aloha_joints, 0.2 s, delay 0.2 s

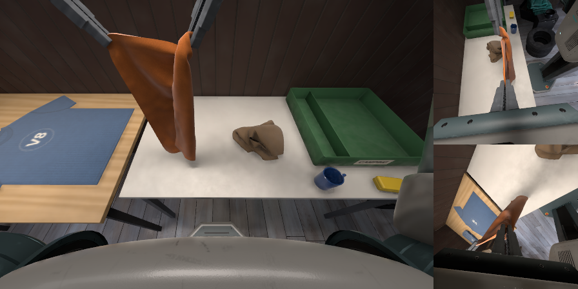R joints 117 25 -82 96 127 -75 -53, 517 54 508, -6 52 -85, -77 -57 -30, 6. L joints 140 56 -113 99 -38 83 -47, 515 255 511, 0 -53 -85, -100 -1 0, 3. Torso joints 705. Base. Head 0 54. Camera 128 2 639, 58 0 -82, 0 -100 0
[2.441, 0.985, -1.977, 1.736, -0.658, 1.449, -0.815, 0.02, 2.039, 0.431, -1.427, 1.684, 2.220, -1.311, -0.933, 0.05, 0.705, 0.000, 0.000, 0.000, -0.001, 0.950]

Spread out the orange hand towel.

[2.477, 1.008, -1.972, 1.793, -0.666, 1.465, -0.765, 0.00, 2.022, 0.417, -1.364, 1.721, 2.195, -1.360, -1.184, 0.04, 0.705, 0.000, 0.000, 0.001, -0.001, 0.950]
